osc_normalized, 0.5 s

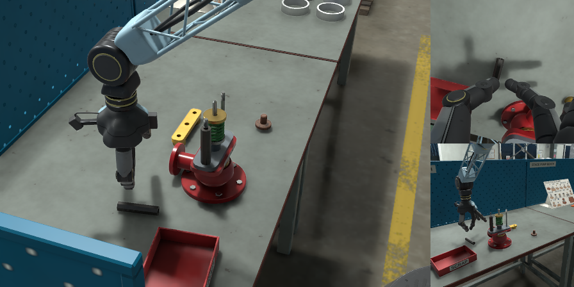R 813 404 94, 0 0 -100, 45 -89 0, 9, tips 0 -17 176, 30 124 157, 0 15 178, -30 124 157. Camera 277 1169 881, 32 -72 -61, -91 -42 1

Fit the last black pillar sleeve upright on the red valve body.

[-0.026, 0.052, -0.168, 0.007, -0.001, -0.212, 0.58, 0.000, -0.047, 0.000, 0.000, 0.000, 0.000, 0.000, 0.036, -0.001, 0.000, 0.000, 0.000]
